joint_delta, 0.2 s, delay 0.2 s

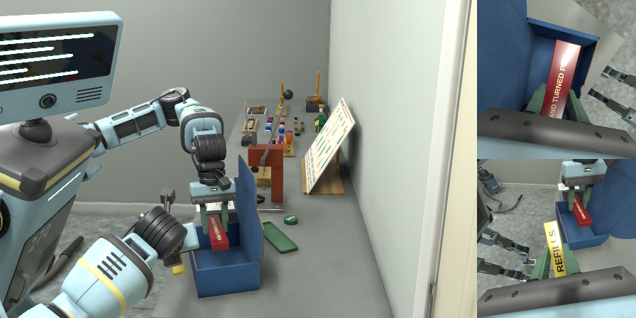R joints 94 52 -57 113 -63 68 -54, 443 -107 174, -10 79 -60, 95 25 16, 24. L joints 136 33 -107 105 -75 72 -5, 495 107 118, 5 -15 -99, -95 -30 0, 40. Torso joints 406. Base. Camera 686 -1012 687, -11 94 -32, 99 10 -2

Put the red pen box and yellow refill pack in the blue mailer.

R501499500499501502500496 L486500493503485488504496 B500500500
